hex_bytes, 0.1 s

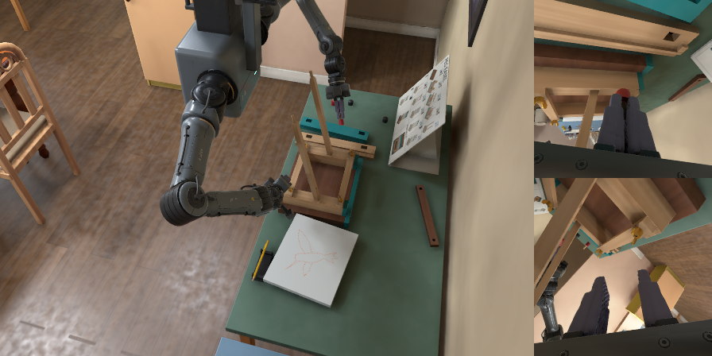R 26 1282 1091, 23 54 81, -65 70 -28, 36. L 271 1308 1472, 11 70 -71, 97 -24 -9, 7. Base. Camera 1464, -2 75 66, 100 2 0

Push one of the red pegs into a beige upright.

7A47E58BE87B7808689F075F72C81B7C1705727FFE800800800
